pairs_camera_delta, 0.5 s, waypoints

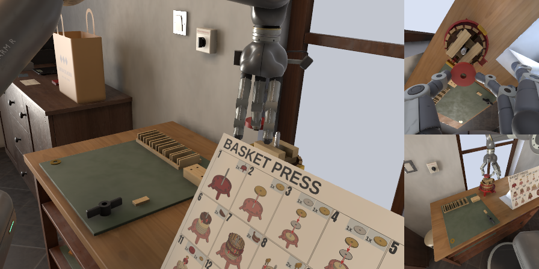R 128 -36 832, -4 93 37, -24 35 -91, 52, tips 0 -58 176, 30 95 176, 0 18 177, -30 98 175. Base. Camera 1316, 3 -93 -38

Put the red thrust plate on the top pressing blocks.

position x=+42 y=+3 z=-13 rotation rx=-0.5 ry=+11.0 rz=+4.3 grip=-14 thumb thumb_x=+0 thumb_y=+32 thumb_z=-4 index index_x=+0 index_y=+0 index_z=+0 middle middle_x=+0 middle_y=-39 middle_z=-21 ring ring_x=+0 ring_y=+0 ring_z=+0 | base forward=+0 left=+0 turn_left=+0.0
